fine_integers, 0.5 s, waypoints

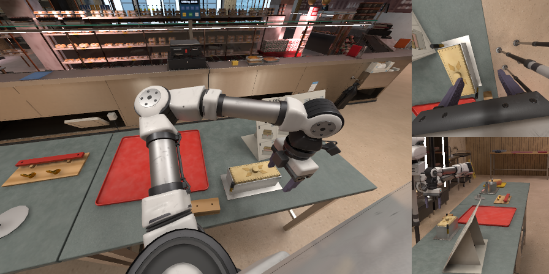R 376 -334 1048, 0 -1 -100, -98 19 0, 77. Base. Camera 247 -31 1438, 67 -27 -69, -37 -93 0
37630,-33413,104841,20009,-24138,162,7665,0,0,0

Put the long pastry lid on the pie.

33134,-33321,107567,19935,-24160,26,7065,-4,-6,1
